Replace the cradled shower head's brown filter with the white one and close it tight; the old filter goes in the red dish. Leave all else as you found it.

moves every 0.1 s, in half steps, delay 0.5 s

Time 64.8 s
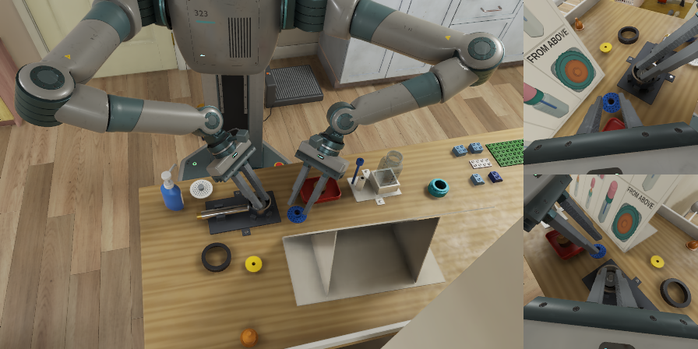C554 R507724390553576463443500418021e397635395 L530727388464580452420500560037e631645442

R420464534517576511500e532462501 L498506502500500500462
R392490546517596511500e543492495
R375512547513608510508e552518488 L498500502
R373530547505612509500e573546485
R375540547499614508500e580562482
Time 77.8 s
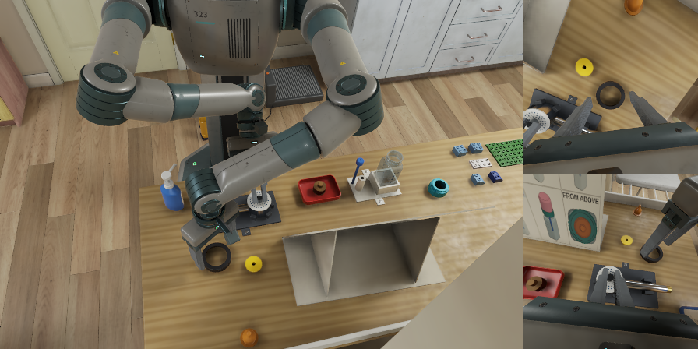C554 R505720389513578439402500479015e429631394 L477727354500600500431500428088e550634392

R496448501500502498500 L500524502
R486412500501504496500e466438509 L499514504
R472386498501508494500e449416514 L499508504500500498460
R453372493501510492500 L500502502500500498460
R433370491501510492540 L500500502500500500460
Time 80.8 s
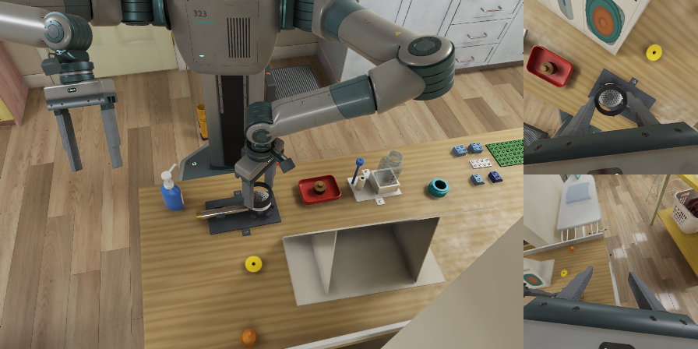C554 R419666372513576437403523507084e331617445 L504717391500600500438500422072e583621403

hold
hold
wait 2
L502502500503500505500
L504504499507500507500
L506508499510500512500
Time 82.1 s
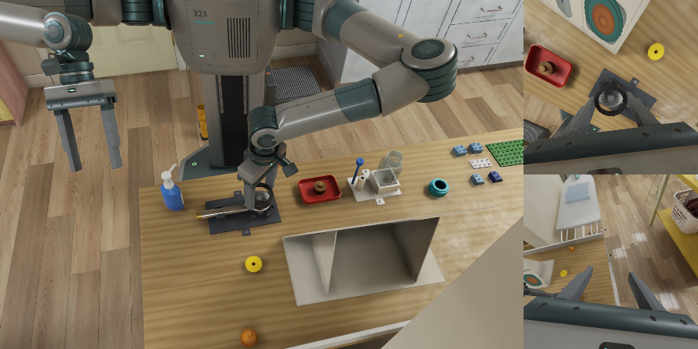C554 R419666372513576437403523507084e331617445 L505718391497600504438501422072e585623404

L497508506
L497506506496500497500
L497506506495500493500
L499506504490500488500
L499506504488500486500
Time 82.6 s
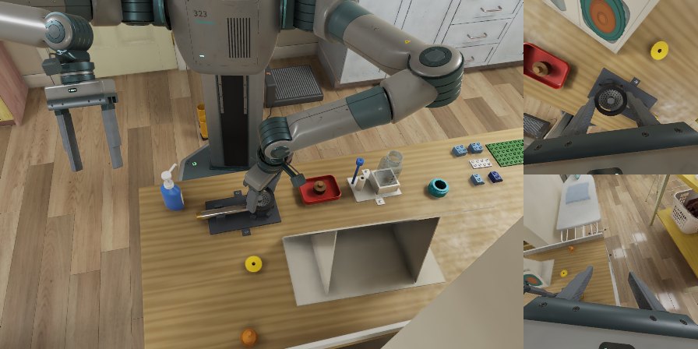C554 R419666372513576437403523508084e331617445 L505720390490599509438500422072e590627406

L500506502488500486500
L502506502490500486500
L502508500
L502508502
L502506500
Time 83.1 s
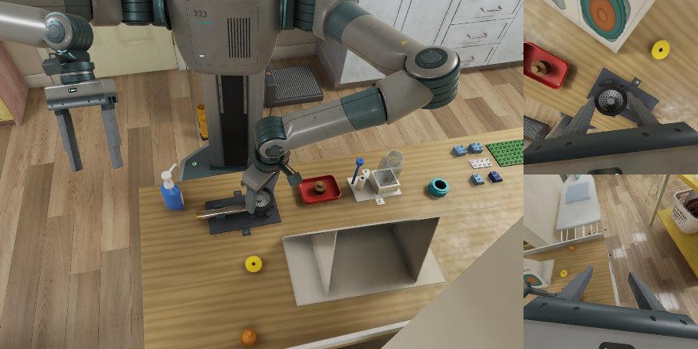C554 R419666372513576437403523508084e331617445 L505722391493600506438500422072e588627405

L502504500498500500500
hold
hold
hold
L502498500
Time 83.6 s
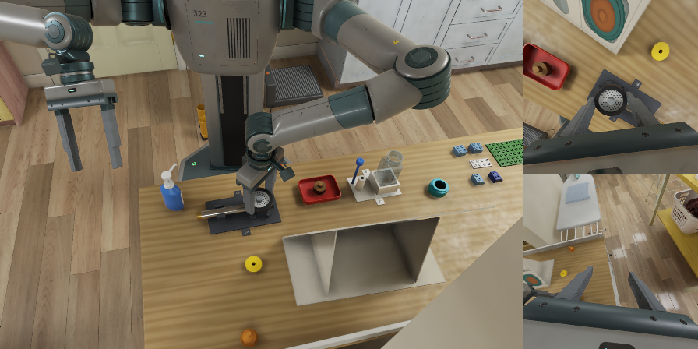C554 R419666372513576437403523508084e331617445 L504724391500600501438500422072e583626402

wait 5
L502500502500546500500
L502500502500590500500
L502500502500630500500e496508497
L502500502500646500500
L502500502500652500500
L502500502500654500500e496506497
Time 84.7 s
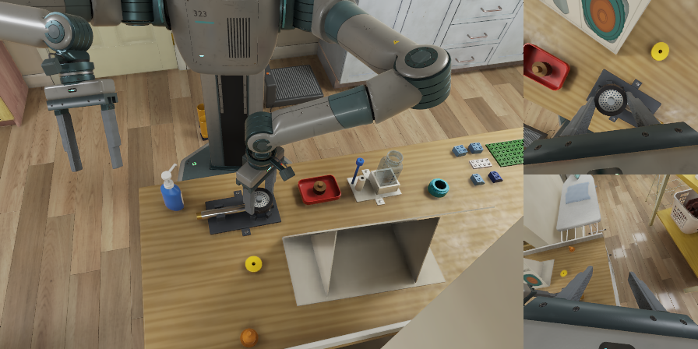C554 R419666372513576437403523508084e331617445 L505724391500600500438500422072e583626402

L504500503500654500500
L504500501500654500500
L504500501500654500500e500504500
L504500501500654500500
L504500501500654500500
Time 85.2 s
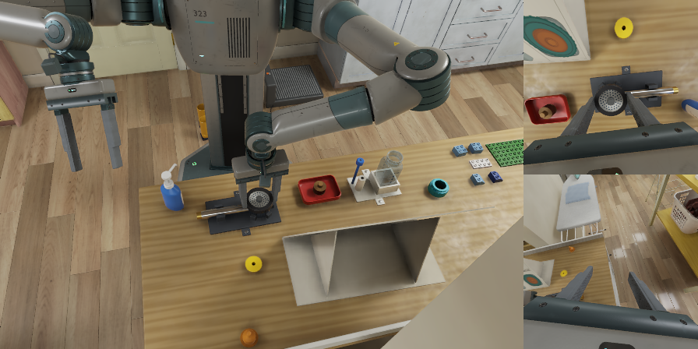C554 R419666372513576437403523508084e331617445 L504724391500600500403500475072e583627402

L504500501500656500500e502502500
L506500499500656500500
L506500499500656500500
L506500499498654500500e500502500
L507500497498654500500
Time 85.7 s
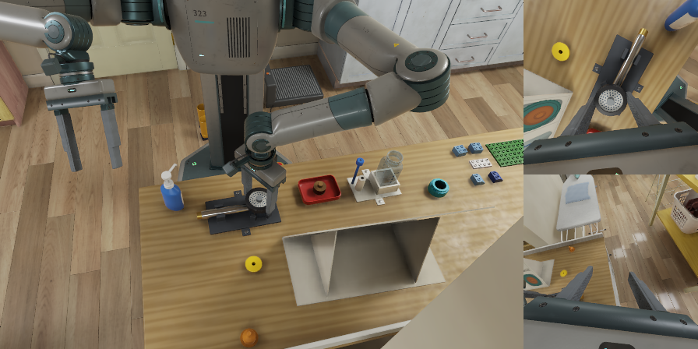C554 R419666372513576437403523508084e331617445 L504724391500600500436500577072e583627402

L507500497498654500500
L505500497498654500500e496506497
L505500497498654500500
L505500497498654500500e496502497
L505500497498654500500
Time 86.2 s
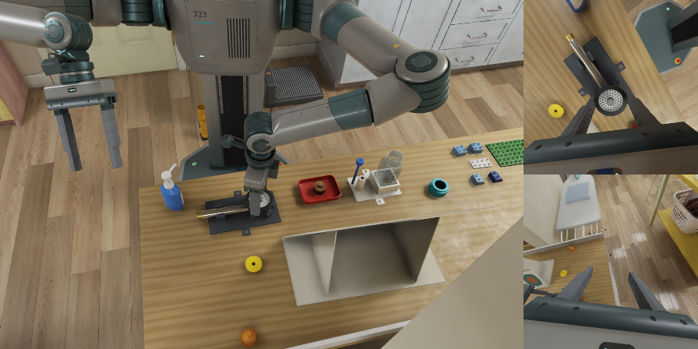C554 R419666372513576437403523508084e331617445 L504724391500600501533499595072e584628402

L505500497498654500500
L505500497498654500500e500502500
L503500496498654500500
L503500496498654500500
L503500496500648500500e500500500
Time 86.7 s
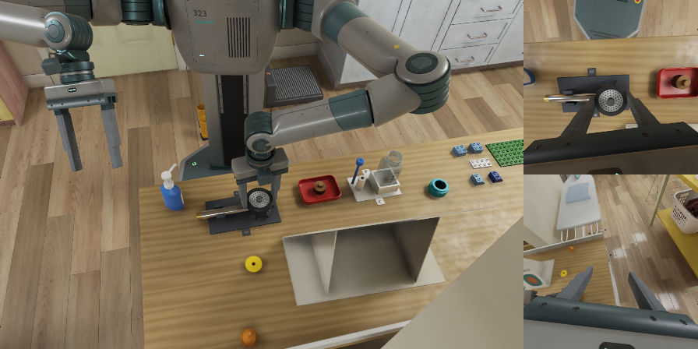C554 R419666372513576437403523507084e331617445 L504724392500600501598500521072e584629402

L503500496500610500500
L502500498500564500512
L500500498498528500500
hold
hold
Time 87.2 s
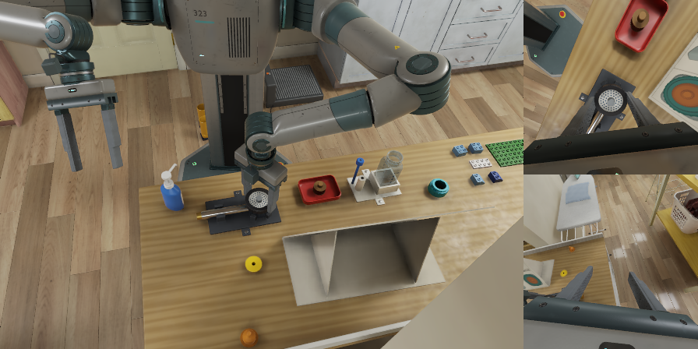C554 R419666372513576437403523507084e331617445 L504724391500600501569500428072e584629402

L502498502500494500500
L502498502500458500500
L502498502500416500500
L502498502500382500500e502498500
L502498502498366500500
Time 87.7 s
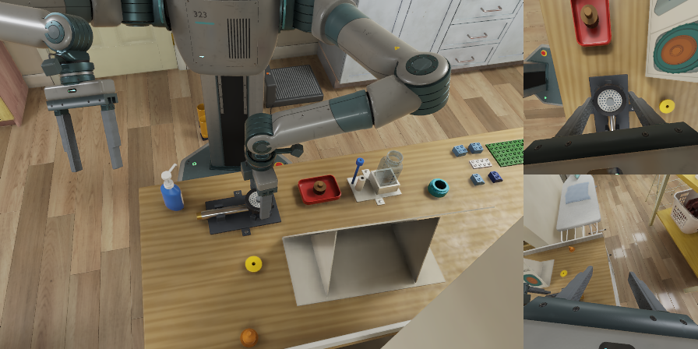C554 R419666372513576437403523508084e331618445 L504724391500600500527500404084e584629402

L502500502498360500500
L502500502500358500500
L502500502500358500500e500498500
L502498502500358500500
L500498502500358500500
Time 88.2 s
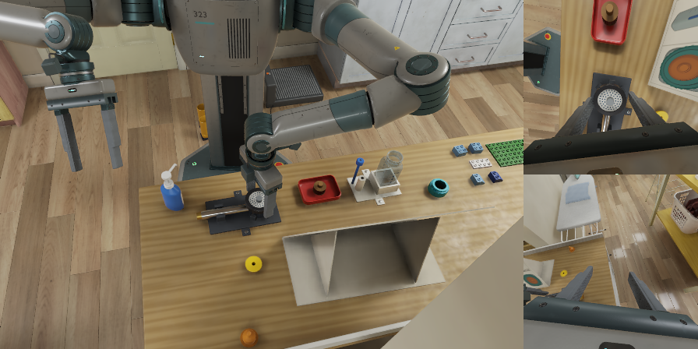C554 R419666372513576437403523508084e331617445 L504724391500600500557500418084e584630402

L500498502500358500500
L500498502500358500500e496502497
L502500502498358500500
L502500502498358500500e500494500
L502500502498358500500
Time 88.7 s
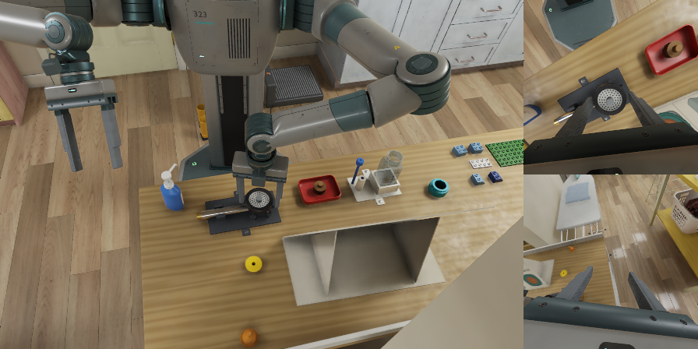C554 R419666372513576437403523508084e331618445 L505724391500600500600500496084e584629402

L500498502500358500500
L500498502500358500500e500496500
L500498502500358500500
L502500502498358500500
L502498502498358500500
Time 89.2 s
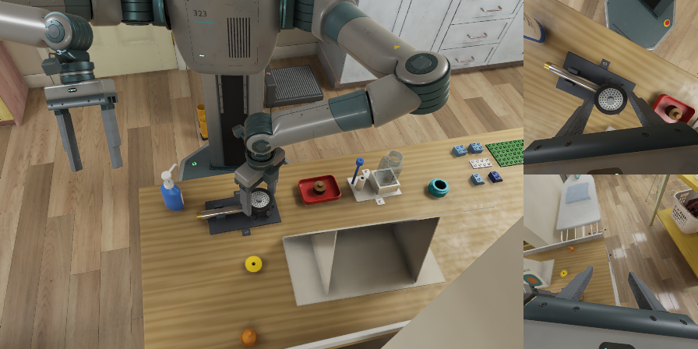C554 R419666372513576437403523508084e331617445 L505724391501600500562500579084e584629402

L502498502498358500500e502498500
L502498502500358500500
L502498502500364500500
L502500502500398500500
hold
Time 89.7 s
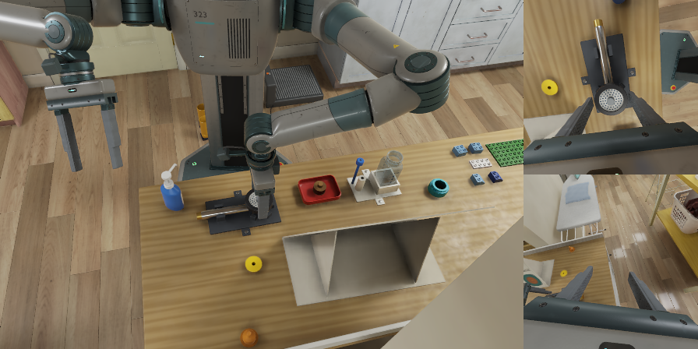C554 R419666372513576437403523508084e331618445 L504724391500600501482500598084e583628402

hold
L500498502500492500460
L500498500500498500460
L502498500498500500460
L502498500498500500490
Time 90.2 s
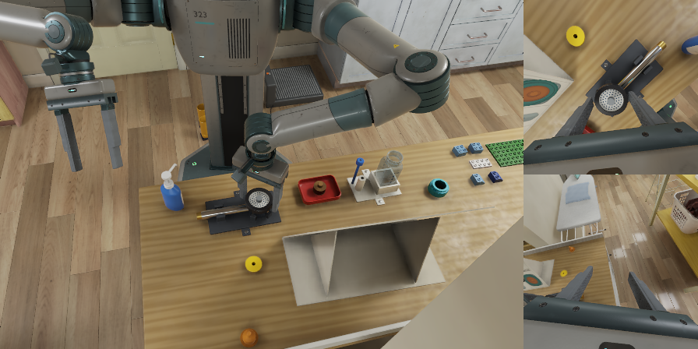C554 R419666372513576437403523508084e331618445 L504724391500600500408500538084e583628402

L502498500500500500490
L502498500500500500490
hold
hold
hold
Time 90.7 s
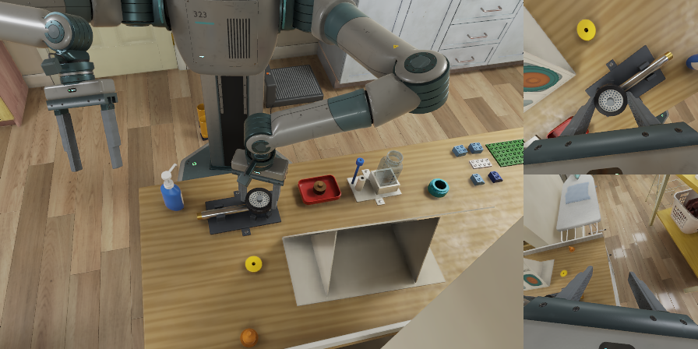C554 R419666372513576437403523508084e331618445 L504725391500600501404500527073e583628402

hold
L502498500500542500500e502494500
L502498500500584502500
L502498500500620502500
L502498500500636502500e502500500
L504498501498642502500
L504498501498644500500
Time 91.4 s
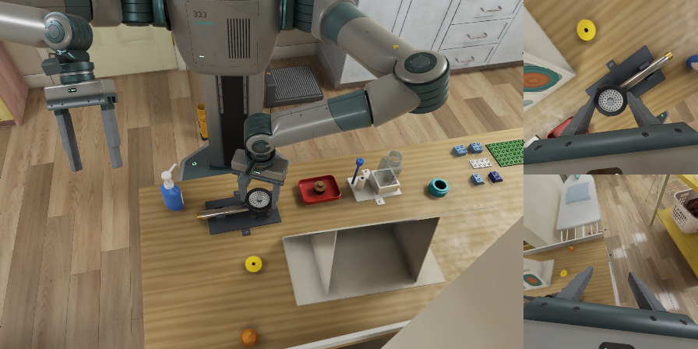C554 R419666372513576437403523508084e331618445 L504725391500600501404500528073e583628402

L504498501498644500500
L504498501500644500500e498506498
L504498501500644500500
L504498501500644500500e502498500
L504498499500644502500
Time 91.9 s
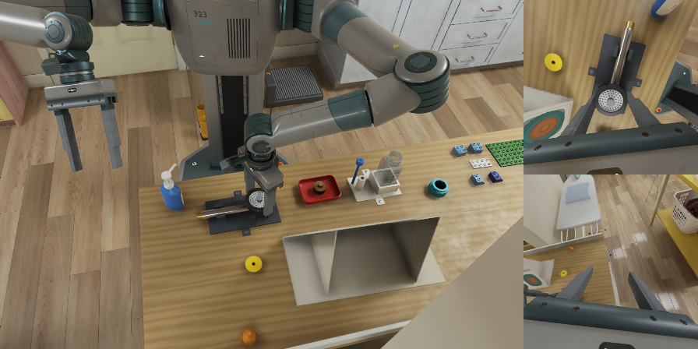C554 R419666372513576437403523508084e331617445 L504725391500600501451499587073e583628402

L504498499500644500500
L502498498500644500500e502500500
L502500498498644500500
L504500499498644502500
L504500499498644500500e500502498
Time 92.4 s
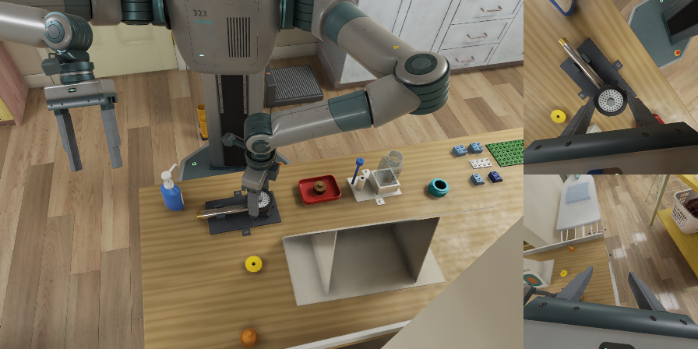C554 R419666372513576437403523508084e331617445 L504725391500600501542499591073e584629402

L504500499498644500500
L504498499498642500500
L502500498498642500500e496498499
L502500498498644500500
L502498498498644500500
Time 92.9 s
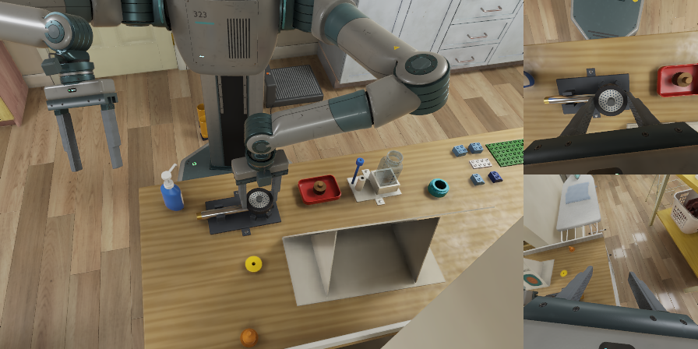C554 R419666372513576437403523507084e331618445 L504725391500600501598500519073e584629402

L502498500498638500500
L502498500498602500500
L502498500498560500511e494498497
hold
hold
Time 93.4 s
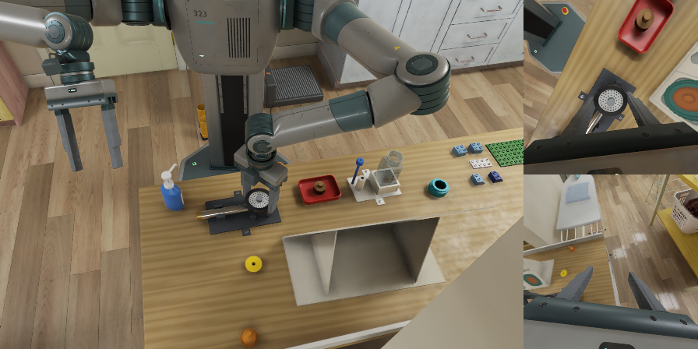C554 R419666372513576437403523508084e331617445 L504725391500600501573501432073e584630402

hold
L502500502500494500500
L502500502500456500500
L502498502500410500500
L502498502500372500500e496502499
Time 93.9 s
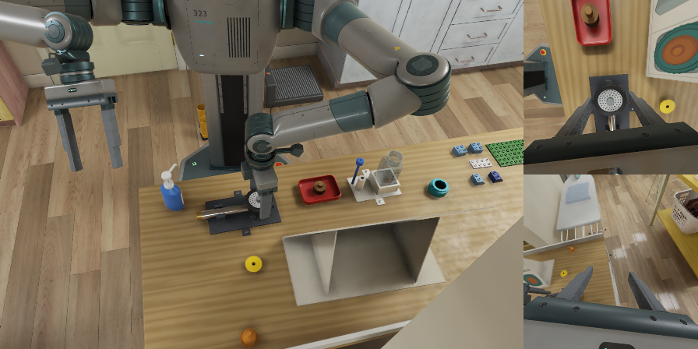C554 R419666372513576437403523508084e331617445 L504725391500600500528500404084e584630402

L502498502500354500500
L502498502500346500500e494498499
L502498502500344500500
L502498502500344500500e496496499
L500500502500344500500
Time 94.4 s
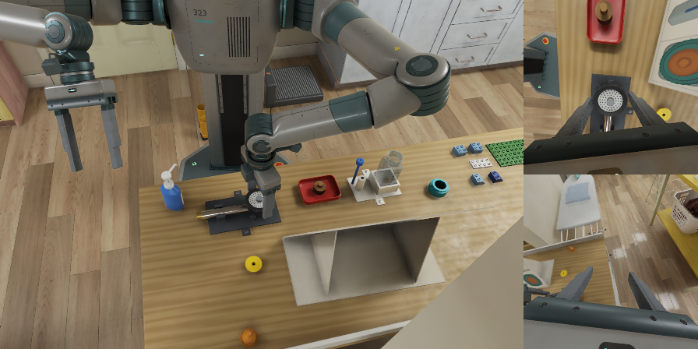C554 R419666372513576437403523508084e331617445 L504725391500600500551500414084e584630402

L500500502500344500500
L500498502500344500500e500498500
L502498502500344500500
L502498500500344500500
L502498500498344500500e500496500
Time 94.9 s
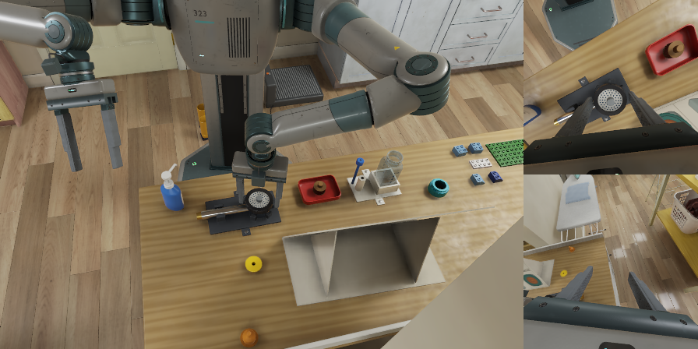C554 R419666372513576437403523508084e331617445 L505725391500600500600500498084e584629402

L502498500498342500500
L502498502498344500500
L500498502500344500500e498502498
L500498502500344500500
L502498502500344500500e500496500
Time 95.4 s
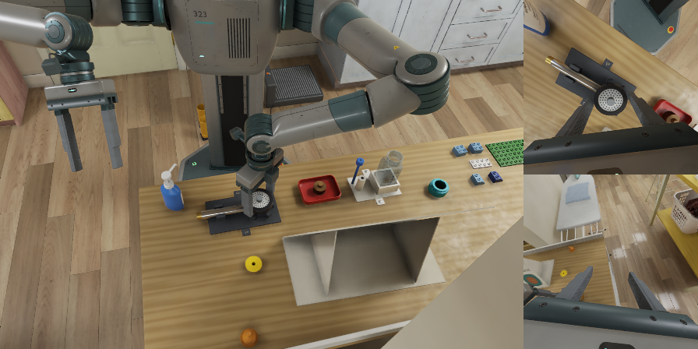C554 R419666372513576437403523508084e331617445 L504725391500600501553499585084e584629402

L502500502500344500500
L502500502498350500500
L502498502498388500500
hold
L502498502500472500500
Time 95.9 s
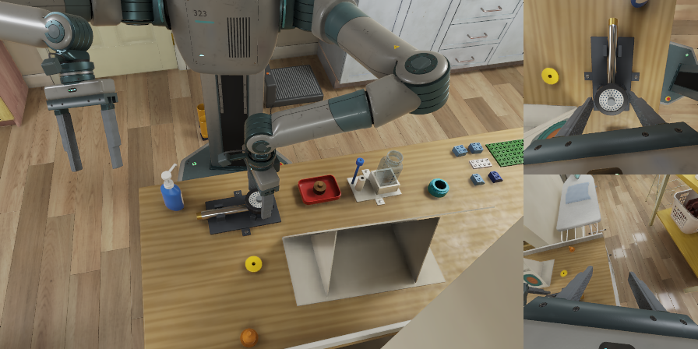C554 R419666372513576437403523508084e331617445 L504725391500600500454500589084e584629402

L502498502500492500460
L500498502500498500460
L502498500500500500460
L502498500500500500490
L502498500500500500490
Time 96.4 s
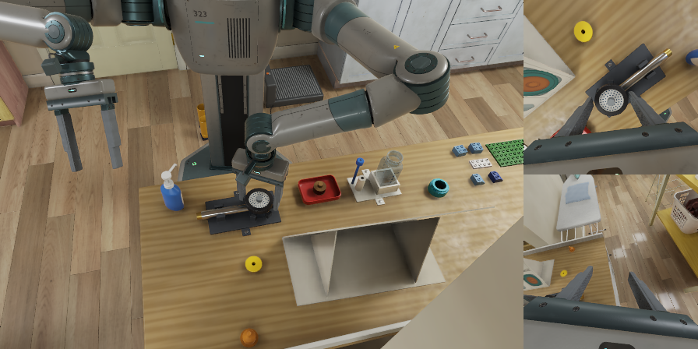C554 R419666372513576437403523508084e331617445 L504725391500600500405500531084e584629402

L502498500500500500490
hold
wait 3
L502500500500544500500e500494500
L502500500500588502500
L502500500500628502500
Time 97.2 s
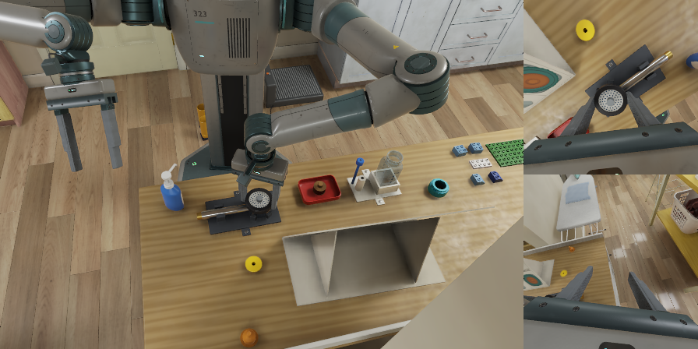C554 R419666372513576437403523508084e331617445 L504725391500600501404500529073e583629402

L502500500500644502500e504502501
L502500500500648502500
L504500501500650500500
L504500501498650500500e502502500
L504500501500652500500
L504500501500652500500
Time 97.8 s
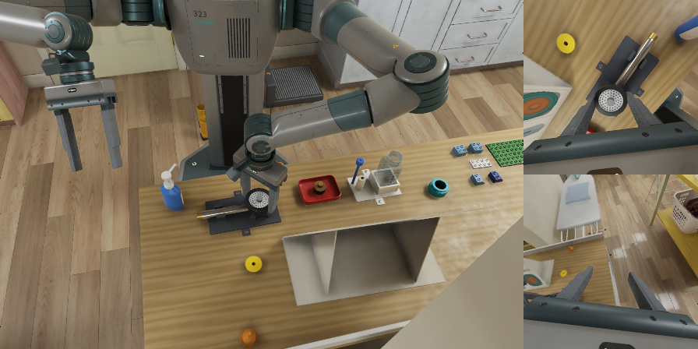C554 R419666372513576437403523508084e331617445 L504725391500600501419500558072e583628402

L504500501500652500500e498506498
L504500501500652500500
L504500499500652500500e496502497
L504500499500652500500
L502500498498646500500
